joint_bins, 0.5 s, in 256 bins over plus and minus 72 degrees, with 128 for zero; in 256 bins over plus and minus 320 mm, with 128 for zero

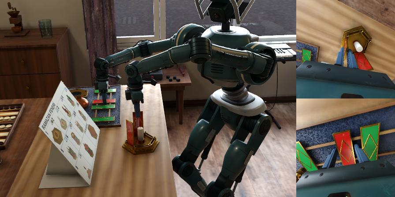R joints 36 68 -39 87 -107 89 41, 432 -474 24, -1 0 -100, 50 87 -1, 54. L joints 113 -7 -126 70 -52 67 38, 482 -57 130, -2 1 -100, 39 92 0, 11. Torso joints 344. Base. Camera 1232 1194 880, -49 -76 -42, -83 56 -3

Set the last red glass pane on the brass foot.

128 128 128 128 128 128 128 81 128 128 128 128 128 128 128 26 128 128 128 128
